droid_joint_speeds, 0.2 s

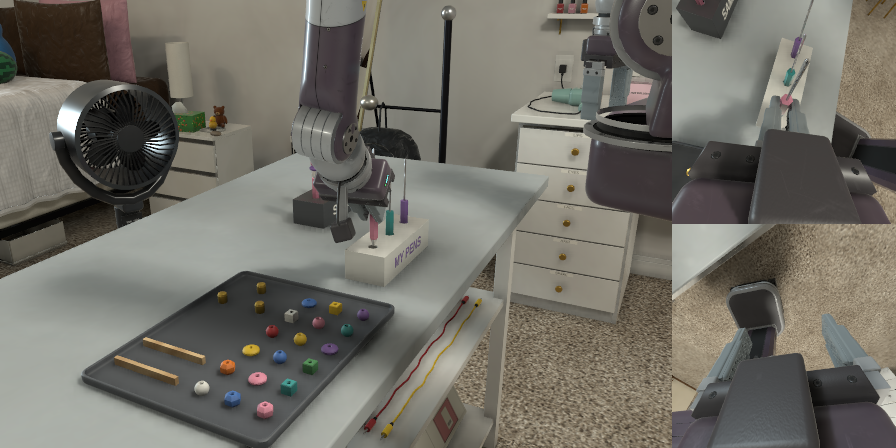R joints 18 5 24 127 0 24 -18, 313 -270 997, 0 0 -100, 0 -100 0, 94. L joints 23 49 18 106 84 48 -171, 446 174 892, 30 -68 -67, -91 -40 0, 12. Torso joints 752. Base. Camera -163 826 1206, 68 -65 -35, -69 -72 -1

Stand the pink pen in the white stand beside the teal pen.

[0.00, 0.00, 0.00, 0.00, 0.00, 0.00, 0.00, 0.00, 0.00, 0.06, 0.02, -0.05, 0.03, 0.00, -0.04, 1.00, 0.000, 0.000, 0.000, 0.00]
